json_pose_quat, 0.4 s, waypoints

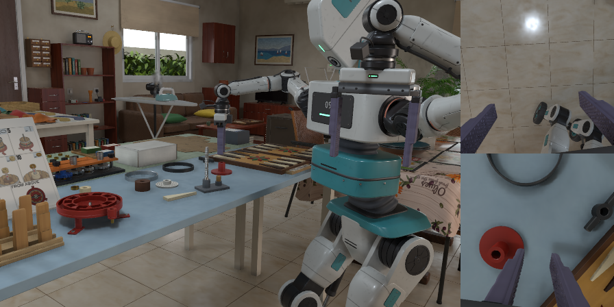R 259 -601 81, 0 0 -100, -51 -86 0, 40. L 360 420 271, 0 0 -100, 56 -83 0, 128. Base. Camera 924 1043 427, -39 -90 -20, -92 39 3
{"right": {"position": [0.259, -0.601, 0.081], "rotation": [0.001, 0.964, -0.265, -0.002], "gripper": 0.040}, "left": {"position": [0.360, 0.420, 0.271], "rotation": [0.000, 0.955, 0.295, -0.001], "gripper": 0.128}, "base": [0.000, 0.000, 0.000]}

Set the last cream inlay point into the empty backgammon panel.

{"right": {"position": [0.368, -0.496, 0.090], "rotation": [0.000, 0.990, -0.141, 0.000]}}
